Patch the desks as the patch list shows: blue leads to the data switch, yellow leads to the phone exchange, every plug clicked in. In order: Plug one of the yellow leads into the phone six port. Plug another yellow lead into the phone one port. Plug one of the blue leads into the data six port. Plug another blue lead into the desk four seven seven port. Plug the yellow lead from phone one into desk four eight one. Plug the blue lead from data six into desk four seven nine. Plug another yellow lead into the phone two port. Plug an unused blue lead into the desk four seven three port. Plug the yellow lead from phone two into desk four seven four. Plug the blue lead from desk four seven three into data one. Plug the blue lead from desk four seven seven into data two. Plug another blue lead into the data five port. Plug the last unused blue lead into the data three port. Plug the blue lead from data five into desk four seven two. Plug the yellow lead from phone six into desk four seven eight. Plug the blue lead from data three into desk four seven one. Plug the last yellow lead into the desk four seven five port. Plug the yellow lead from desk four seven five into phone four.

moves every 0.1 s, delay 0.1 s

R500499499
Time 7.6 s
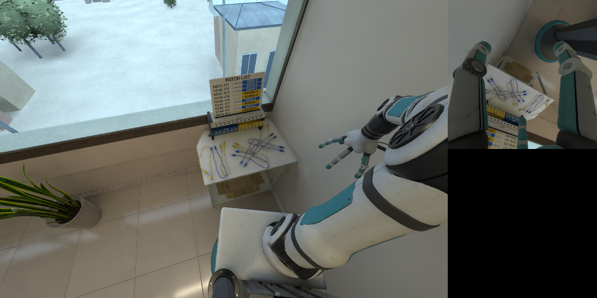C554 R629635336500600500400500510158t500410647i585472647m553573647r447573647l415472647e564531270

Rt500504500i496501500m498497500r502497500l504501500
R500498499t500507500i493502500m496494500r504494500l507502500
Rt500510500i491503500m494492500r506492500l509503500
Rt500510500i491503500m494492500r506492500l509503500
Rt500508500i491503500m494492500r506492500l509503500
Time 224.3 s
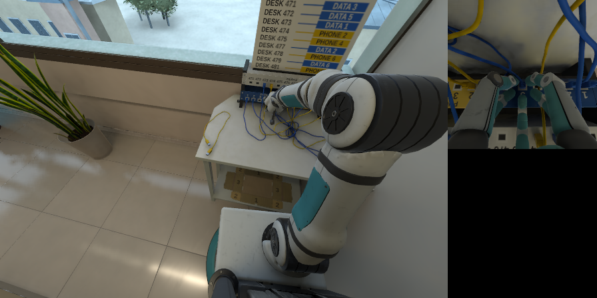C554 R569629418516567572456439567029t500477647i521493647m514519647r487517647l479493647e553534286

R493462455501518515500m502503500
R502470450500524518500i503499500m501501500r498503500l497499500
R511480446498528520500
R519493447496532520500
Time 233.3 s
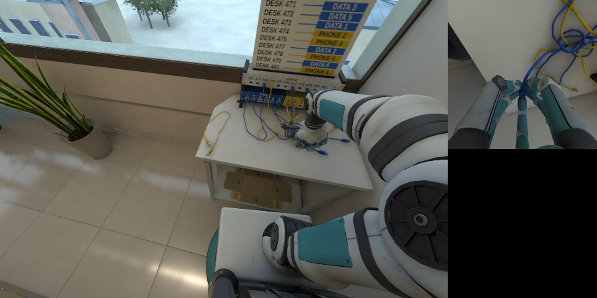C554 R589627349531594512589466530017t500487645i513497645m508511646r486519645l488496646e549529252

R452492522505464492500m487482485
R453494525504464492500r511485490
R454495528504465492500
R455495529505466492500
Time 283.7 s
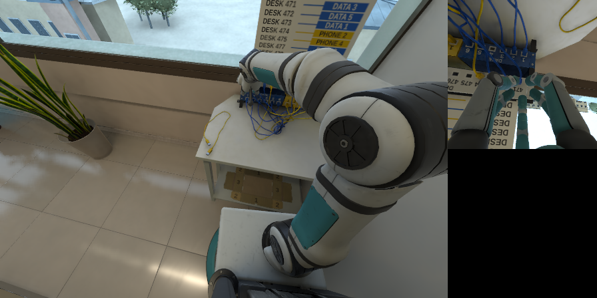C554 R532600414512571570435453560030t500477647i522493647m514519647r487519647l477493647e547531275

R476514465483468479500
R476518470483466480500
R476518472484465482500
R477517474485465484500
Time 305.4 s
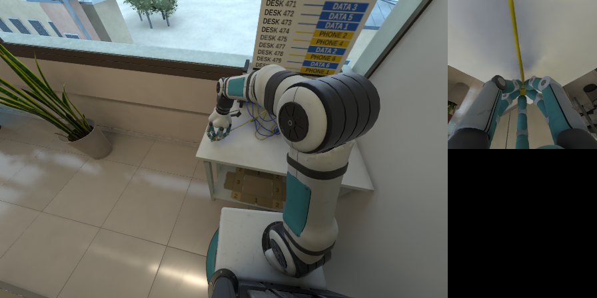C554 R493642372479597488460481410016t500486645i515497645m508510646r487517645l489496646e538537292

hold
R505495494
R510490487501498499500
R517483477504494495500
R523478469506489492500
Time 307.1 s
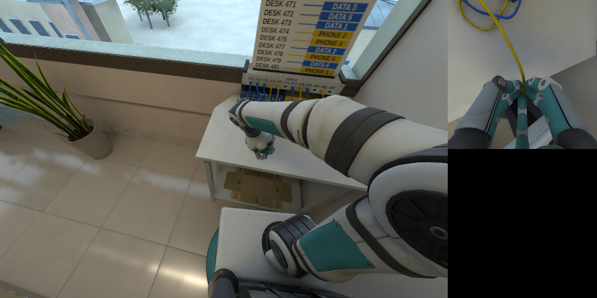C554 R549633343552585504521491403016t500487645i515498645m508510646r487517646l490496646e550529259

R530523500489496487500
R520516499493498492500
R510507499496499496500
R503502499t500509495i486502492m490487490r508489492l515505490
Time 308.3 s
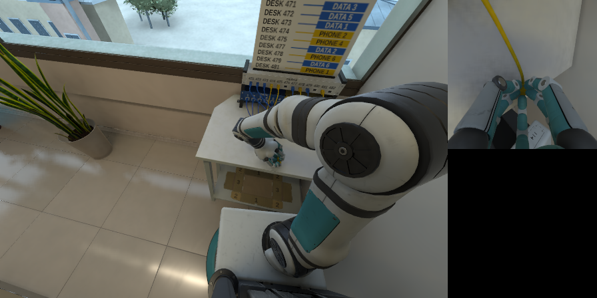C554 R564647342569572494524470408016t500487645i515497645m508510646r487517646l489496646e544531276

Rt500488501i510495501m507510500r497504501l486496500
Rt500488502i511495502m507512501r497505502l485496501
hold
Ri504498501m503504501
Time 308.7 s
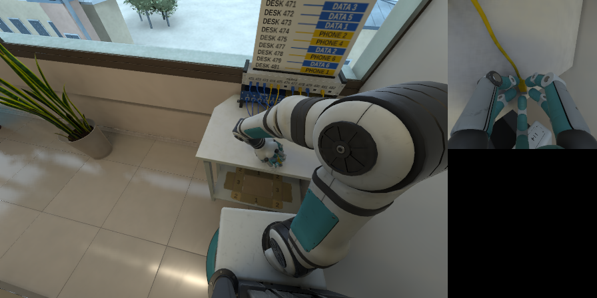C554 R564647342569572494524470408031t500476646i522493646m513518646r486519646l481494645e544531276

Ri501499500r499501500l492497502
Rl491497503
R500500499l491497503
R500499499l490496504
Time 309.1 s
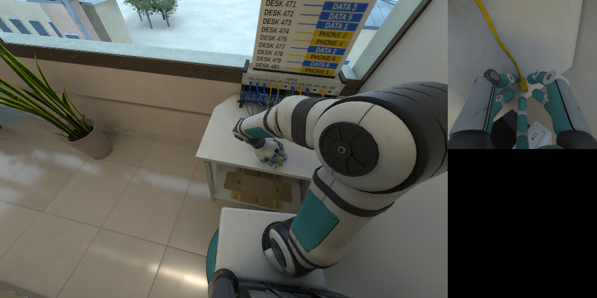C554 R564647342569572494524470408038t500473647i526491646m516522647r484522647l479493645e544531276

R501499499l490496504
R501498499l490496503
R501498499
R501498499
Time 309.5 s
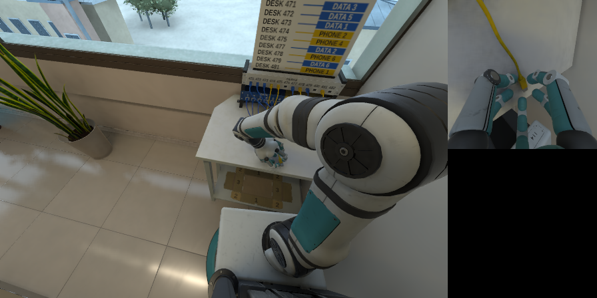C554 R564646342569572494524470408038t500473647i526491646m516522647r484522647l474492647e544531275

R501497499
R500494499
R500488500l498500501
R501483500l504502499
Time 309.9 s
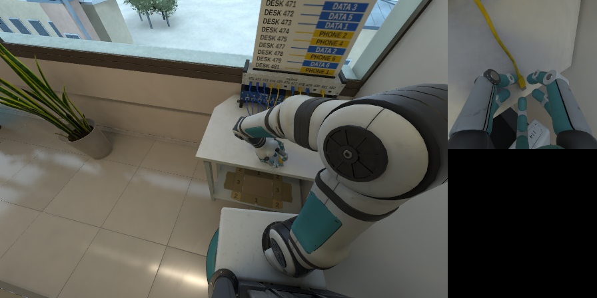C554 R563644341569572494524470408038t500473647i526491646m516522647r484522647l468489648e545530273

R502479499l506502498
R501477499
R501480499l503501499
R501486499
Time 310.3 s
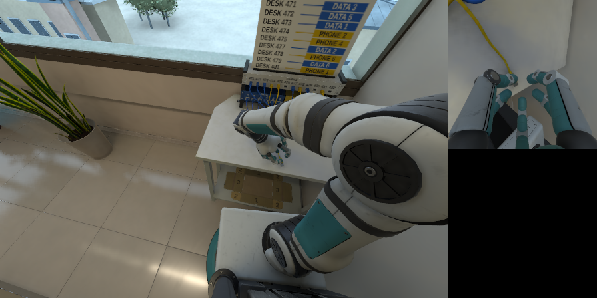C554 R564636342569572494524470408038t500473647i526491646m516522647r484522647l473491647e547530268

R501493500
hold
hold
hold
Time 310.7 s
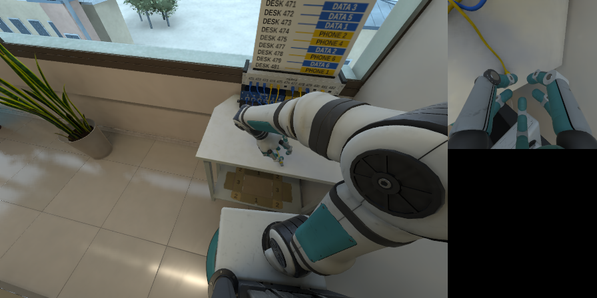C554 R564633342569572494524470408038t500473647i526491646m516522647r484522647l474491647e547529266

hold
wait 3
R502495500503502501500
R503491500507505501500
R503492501513513502500
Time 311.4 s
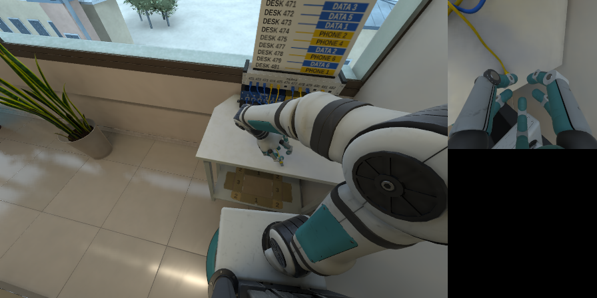C554 R564631342568573495521475406038t500473647i526491646m516522647r484522647l474491647e548529264

R503497501518522502500
R503499501521528502500
R503500501523532502500
R503500501523533501500
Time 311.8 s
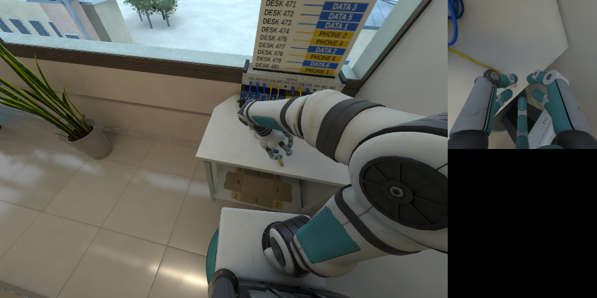C554 R565630342564576493489500401038t500473647i526491646m516522647r484522647l474491647e549529264

R503501501523534501500
R503501501523534500500
R503501500522535500500
R503501500521535500500
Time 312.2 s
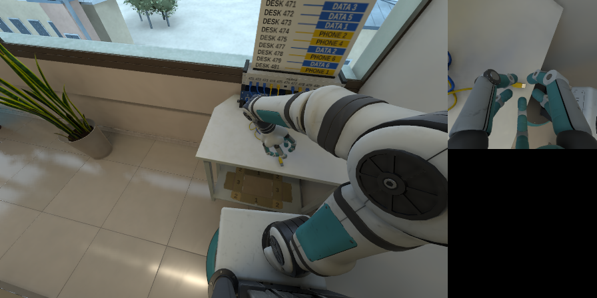C554 R566631343558580487438534429038t500473647i526491646m516522647r484522647l474491647e549529265

R503501500521535500500
R502500501521535499500
R502500500520536499500
R502501500519536499500
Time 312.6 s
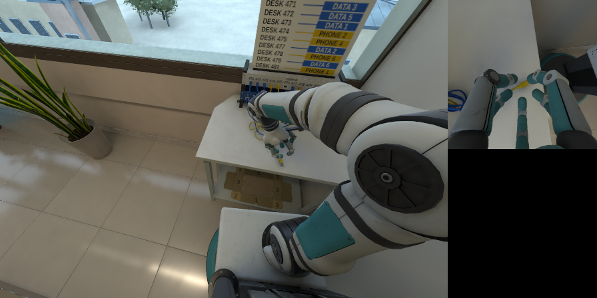C554 R566631343552584484416548475038t500473647i526491646m516522647r484522647l474491647e549529265

R503501500519536498500
R502501500518537498500
R502500500517537498500
R502501500517537498500
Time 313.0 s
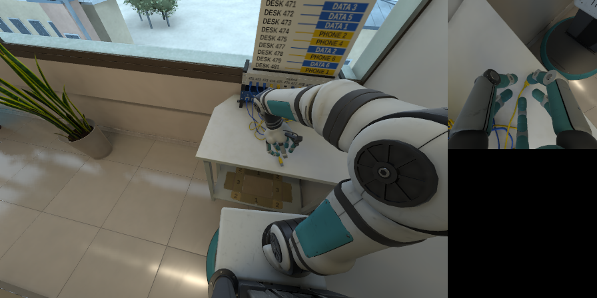C554 R566632343545587481420549536038t500473647i526491646m516522647r484522647l474491647e549529266

R502501500516537497500
R502500500516538497500
R502500500515538497500
R502501499514538497500
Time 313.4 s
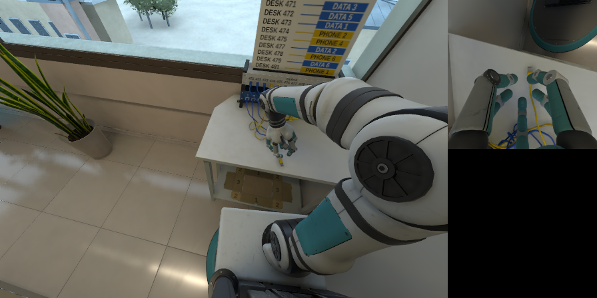C554 R567633344538590480456537582038t500473647i526491646m516522647r484522647l474491647e550529266

R502502499514539497500
R502501500513539496500
R502501500512539496500
R502501500512539496500
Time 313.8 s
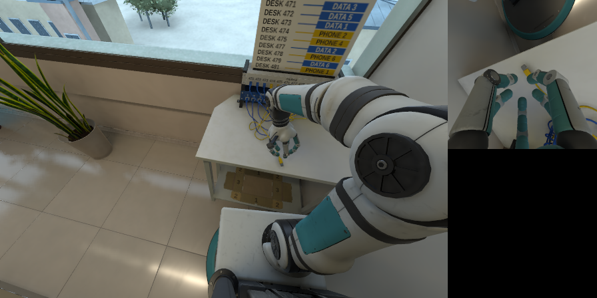C554 R567634344530593478511519597038t500473647i526491646m516522647r484522647l474491647e550529267

R501501499511539496500
R501501499510539496500
R502501500510540496500
R502501500509540496500
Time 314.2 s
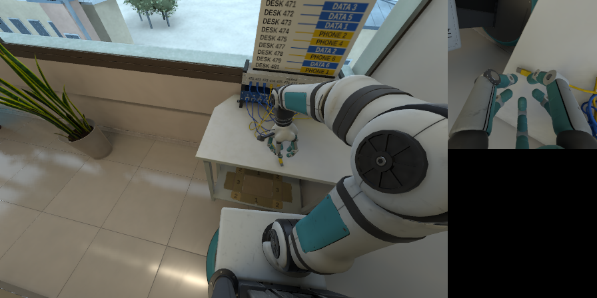C554 R567635344523595477565503576038t500473647i526491646m516522647r484522647l474491647e551529267

R502501499508540496500
R501501499508540496500
R501501500507540495500
R501502500506540495500
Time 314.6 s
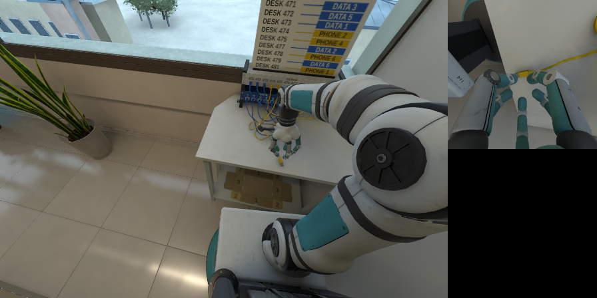C554 R567635344515596477598490518038t500473647i526491646m516522647r484522647l474491647e551529267

R502502499506540496500
R502502499505540496500
R501502499504540496500
R500502499503537496500
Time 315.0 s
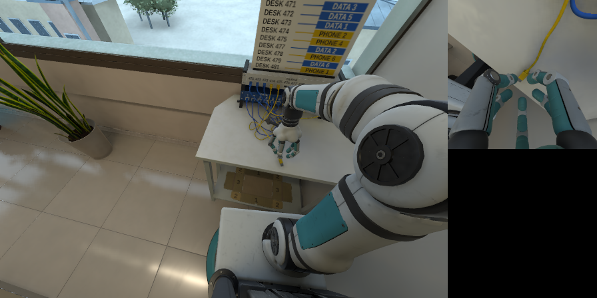C554 R567636344508597478593484466038t500473647i526491646m516522647r484522647l474491647e552529268

R501501499502533496500
R501501499501524498500
R501501499501515499500
R501500499501507499500
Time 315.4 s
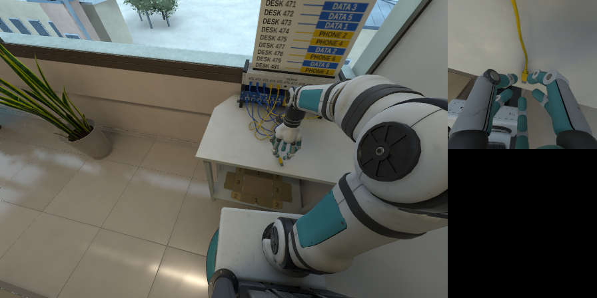C554 R567637344503597478570482430038t500473647i526491646m516522647r484522647l474491647e552530268

R501499500500503499500
hold
hold
hold
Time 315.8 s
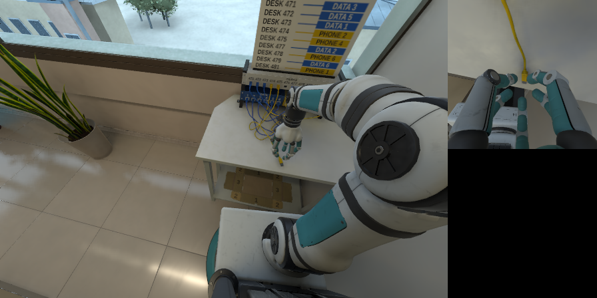C554 R567637344503597478566481427038t500473647i526491646m516522647r484522647l474491647e552530269

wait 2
R502509498500501500500
R504519497500502500500
R505522497500502500500
R504521497501502500500
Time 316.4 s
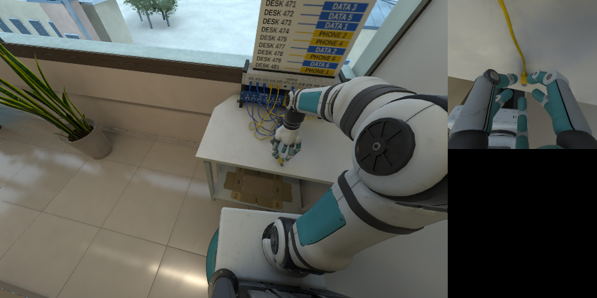C554 R568643343503597477565481426038t500473647i526491646m516522647r484522647l474491646e553530272

R502517498
R500512499
R500508499
R501505499
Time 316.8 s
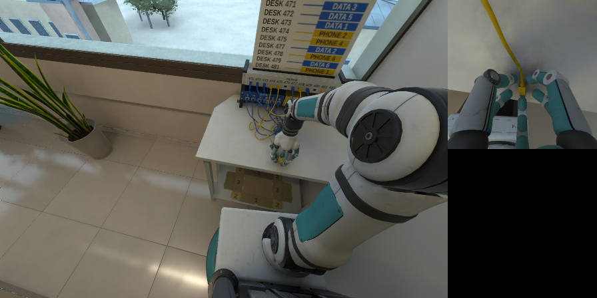C554 R568649343502598478564482425037t500474646i526491646m516522647r484522647l474491646e553530274

R501505498t500500501i499500500m499499500r501498500l501501500
R501505498499500500500t500503501i496501501m497496500r503496500l505502500
R501504498i497501501
Rt500503501i497501501m497496500r501499500l505501500
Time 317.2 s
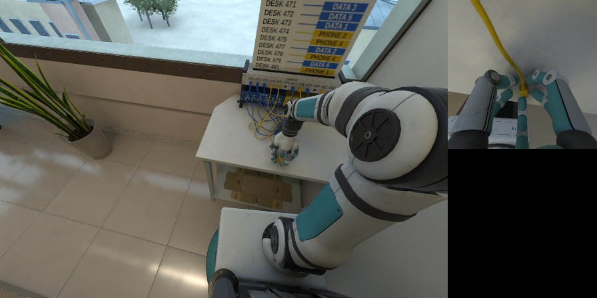C554 R569649344502598479564483425034t500477646i524492646m515521647r484521647l475492647e554531274

Rt500503501i496501501m497496500l505501500
Rt500504500i496501500m497496500l505501500
Rt500504501i496501500m497496500l505502500
Rt500504501i496501500m496496500l505502500
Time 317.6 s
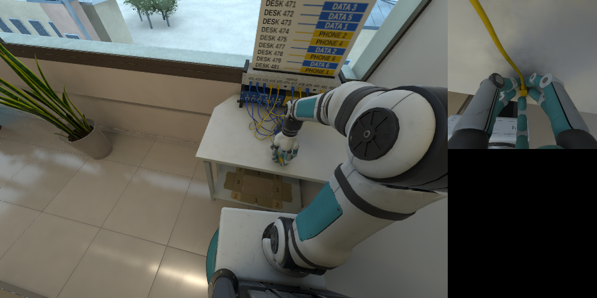C554 R569649343502598478564482425026t500482646i519494646m512516647r484521647l481494647e554531275

Rt500500501i501500501m496496500l505502500
Rt500498500i501499500m499499500l505502500
Rl506502500
Rm500500499l506502500
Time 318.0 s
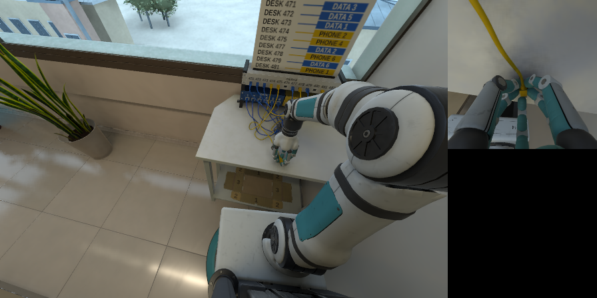C554 R569649343502598478564482425023t500484646i517495647m510513648r484521647l487496647e554531275

Rt500502499i496501498m496495497r503497498l505501497
Rt500508496i488504494m490487492r508490494l512504491
Rt500514492i480506488m486481486r513483489l519507485
Rt500515492i479507487m485481485r514482489l521508484
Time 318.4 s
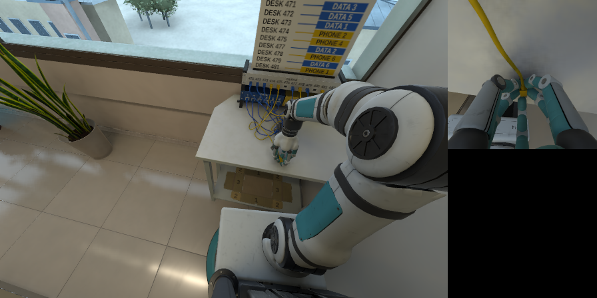C554 R569650343502597478564481425020t500485645i516495646m509512647r485519645l489496647e554531275

Rr512485491
R500501499r512485491
R500500499
R501497498
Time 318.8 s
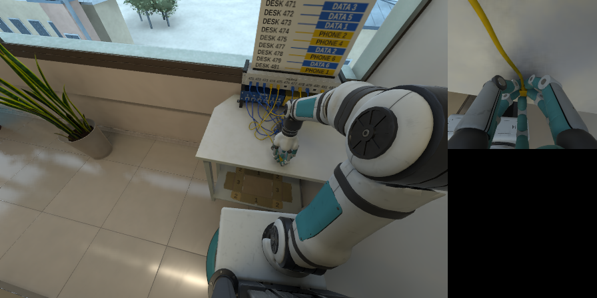C554 R569650343502597477564481425017t500486645i515495645m509511647r487517644l490497646e554531275

R501493498
R500489499t500511493i483505490m488483487r510487492l519506487
R500486500t500508495i487504492m490486490r508490494l516505490
R500485500
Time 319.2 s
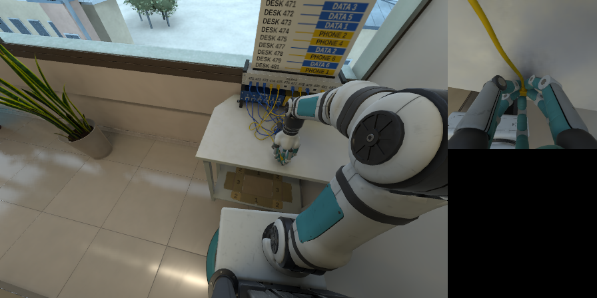C554 R569646343502598478564482425017t500486645i515496645m509512647r487517645l489497647e553530273

R501484499
R501489499
hold
hold
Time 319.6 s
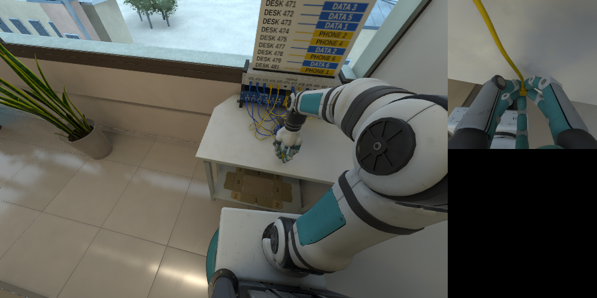C554 R569641343502598478564482425017t500486645i515496645m509512647r487517645l489496647e553530270

R508496499502500501500
R517492499505498502500
R528486498511489505500
R534483497517478506500
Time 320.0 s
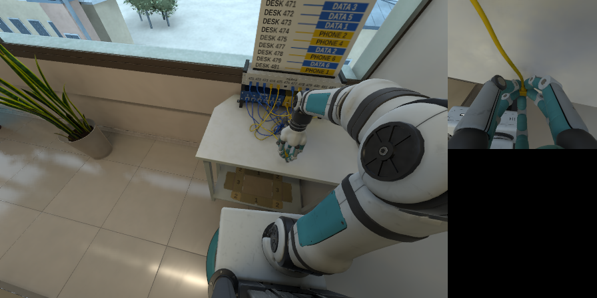C554 R573639343500599483566487426017t500486645i515496645m509512647r487517645l489496647e553529267

R535482496519472503500
R532484497518470500500
R529487500517469497500
R527488503516468493500
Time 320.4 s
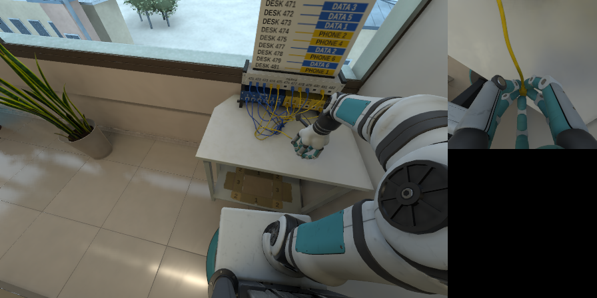C554 R589632343498599513593507464017t500486645i515496645m509512647r487517645l489496647e548529252

R525490506515468490500
R524491509513467488500t500510495i485504492m489485489r509489494l517506489
R523493512511466486500t500509495i486504492m490486490r508490494l516505489
R522494514510465483500t500510495i485504491m489484489r510489493l518506488
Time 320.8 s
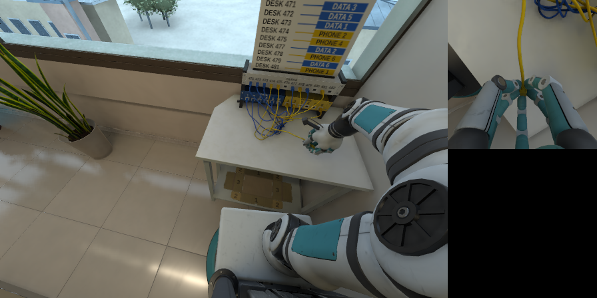C554 R598628347502595530600496506017t500486645i515496645m508512647r487517645l489496647e546529249

R520495516509465481500t500512493i482505489m487482486r511487491l520507486
R519495517508466480500t500514492i480506487m486480484r512485489l522507484
R519496518507466478500
R519496519505467477500
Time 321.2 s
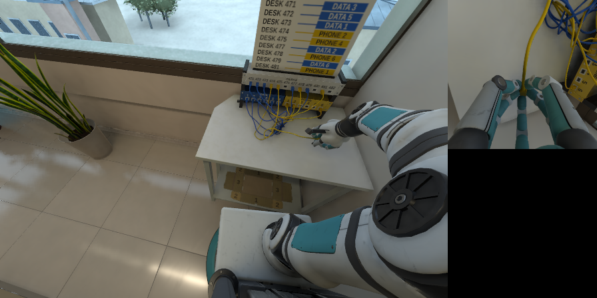C554 R608626356510588547574462556017t500486645i515496645m508512647r486517645l489496647e547529252

R519496519504468475500t500513492
R519496520503469474500
R519496522502469473500
R517498526500469472500
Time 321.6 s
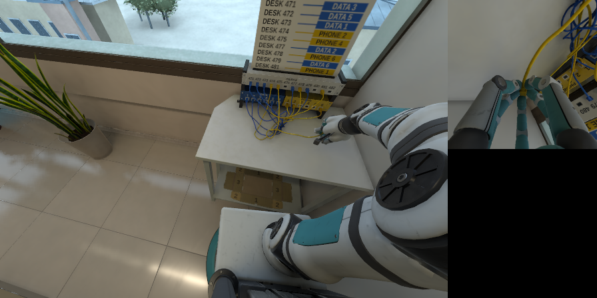C554 R615624364516582556531442576017t500486645i515496645m508512647r486517645l489496647e549529255

R514500531499470472500
R509502538498472475500
R504505544498476479500
R494507548499482487500
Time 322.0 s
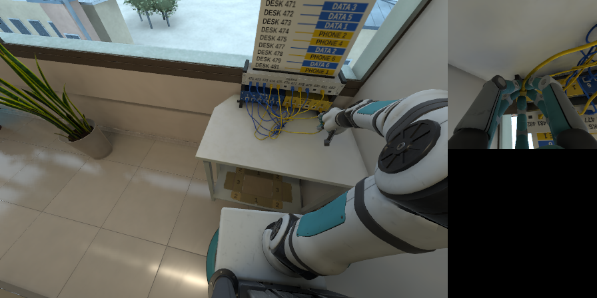C554 R621625381521575563469445577017t500486645i515496645m508512647r486517645l489496647e558530267

R484508548500488495500
R484514545500492500500
R489521541499495501500
R496521531499497501500
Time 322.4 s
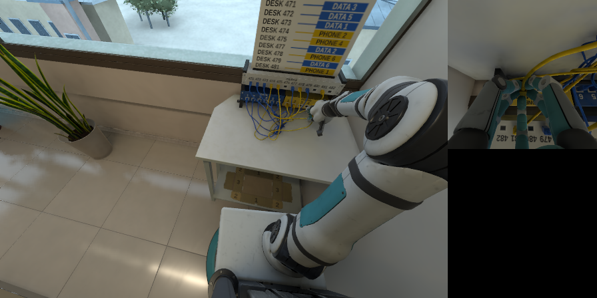C554 R615631401516575564457447573017t500486645i515496645m508512647r486517645l489496647e564534283

R500515519499498501500t500510495i485504492m489484489r510489493l517506489
R501507509i485504491m489484488r510488492l518506488
R500502503t500512493i482505489m487482486r511487491l520507486
R500501501t500514492i480506487m486480484r513485489l522508484
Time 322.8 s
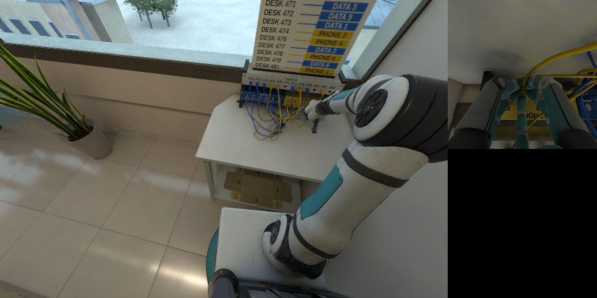C554 R615636406514576564456447573017t500486645i515496645m508512647r486517645l489496647e566536288

hold
hold
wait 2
R501499503
R503498507500500500500
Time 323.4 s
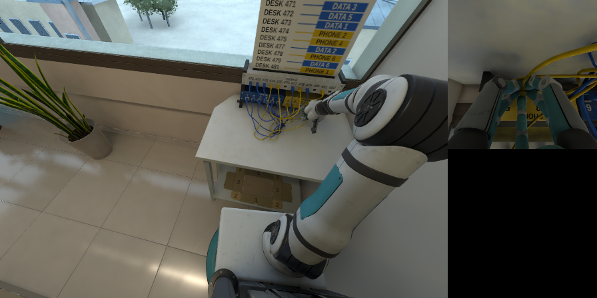C554 R615636407514576564456447573017t500487645i515496645m508512647r486517645l489496647e567536289

R503498509
R502499509
R502500508
R502500508500500500500
